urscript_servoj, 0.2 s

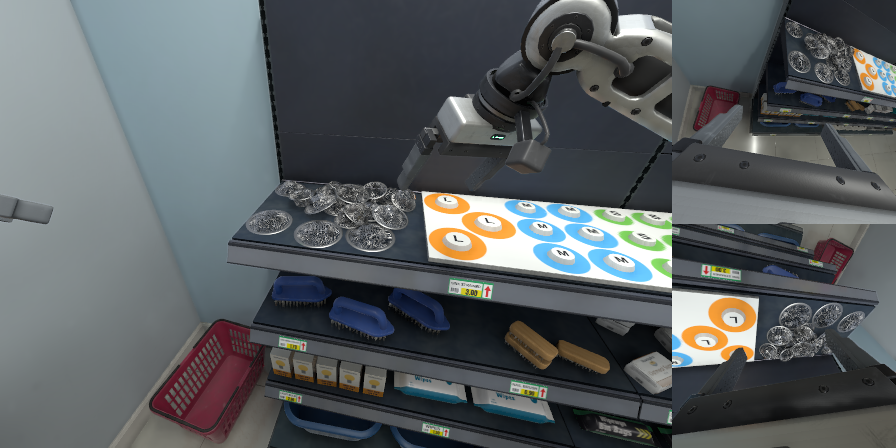R joints 97 59 -68 110 -93 92 49, 478 -236 1201, 45 14 -88, -7 99 12, 110. L joints 140 80 -125 104 -57 59 -10, 474 311 1203, 51 -55 -66, -55 -80 24, 110. Torso joints 479. Base. Head -10 33. Camera 128 -15 1372, 83 -15 -54, -17 -98 0
servoj([1.6891, 1.0211, -1.1864, 1.9116, -1.6209, 1.6012, 0.8489]) # right
rq_move(0) # right
servoj([2.4456, 1.3984, -2.1795, 1.8113, -1.0016, 1.0239, -0.1748]) # left
rq_move(0) # left
set_torso([0.479])
set_base([0.000, 0.000, 0.0000])
set_head([-0.1743, 0.5753])

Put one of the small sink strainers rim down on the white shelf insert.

servoj([1.6885, 1.0252, -1.1857, 1.9120, -1.6196, 1.6003, 0.8453]) # right
servoj([2.4451, 1.3953, -2.1795, 1.8132, -1.0027, 1.0211, -0.1712]) # left
set_base([0.000, 0.000, -0.0561])
